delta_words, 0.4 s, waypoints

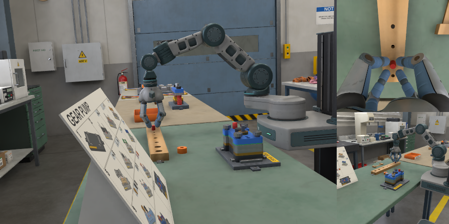R -83 270 1413, 0 100 0, -77 0 64, 27, tips 0 -23 157, 23 0 157, 0 23 158, -23 0 158. Base. Camera 1177, -1 16 99, 100 6 0

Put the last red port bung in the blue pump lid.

R left 1 down 4 away 1 close 1t500500500i500500500m500500500r499500500 B500500500
